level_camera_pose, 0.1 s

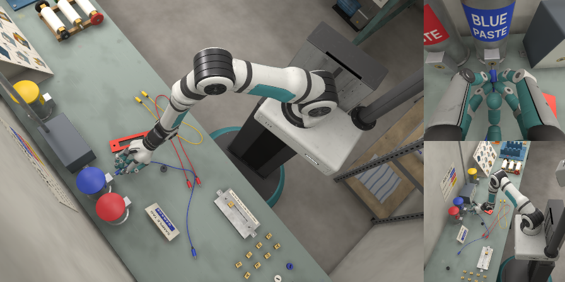R -143 1275 324, -62 65 -44, 8 61 79, 19, tips 0 -24 147, 23 -8 147, 8 1 145, 12 -17 93, -9 -6 148. Base. Camera 1323, 15 93 33, 99 -16 0
R464819331438565456508561579019t500500500i500500500m500500500r500500500l500500500 B500500500

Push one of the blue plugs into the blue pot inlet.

R463819330438565456508561579017i500500501m491494494l511505493
